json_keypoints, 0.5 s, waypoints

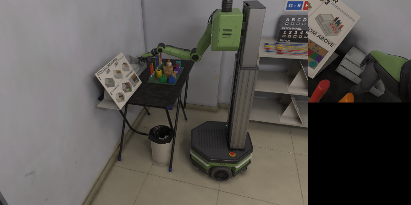R 663 -255 813, 29 -6 -96, 94 -18 29, 48, tips 15 4 125, 15 90 125, 6 44 75, -10 40 66. Base. Camera 247 1625 1628, 16 -83 -53, -99 -15 -6
{"arm": {"points": [628.9, -248.6, 928.0, 631.5, -249.3, 803.3, 695.1, -261.4, 823.1], "thumb": [15.3, 4.0, 124.6], "index": [15.2, 89.5, 125.0], "middle": [5.7, 43.9, 74.8], "ring": [-10.3, 39.7, 66.1]}, "base": [0.0, 0.0, 0.000]}

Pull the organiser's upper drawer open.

{"arm": {"points": [637.6, -250.2, 912.1, 640.2, -250.9, 787.4, 703.8, -263.1, 807.3], "thumb": [15.3, 4.1, 123.8], "index": [15.1, 89.0, 125.3], "middle": [5.7, 43.9, 74.7], "ring": [-10.3, 39.7, 66.0]}, "base": [0.1, 0.0, 0.000]}
